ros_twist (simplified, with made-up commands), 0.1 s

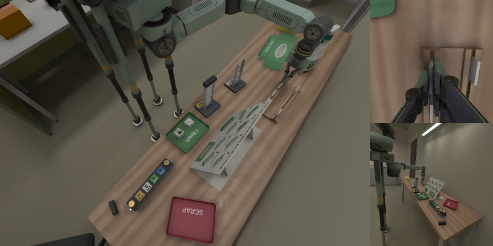R 721 313 74, 0 0 -100, 100 -4 0, 4. Base. Camera 745 -430 745, -33 34 -88, 78 63 -5

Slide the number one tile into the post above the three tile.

twist: {linear: {x: -0.003, y: -0.003, z: 0.024}, angular: {x: 0.00, y: 0.00, z: 0.00}}
gripper: {position: 0.000}
cmd_vel: {linear: {x: 0.000, y: 0.000}, angular: {z: 0.00}}
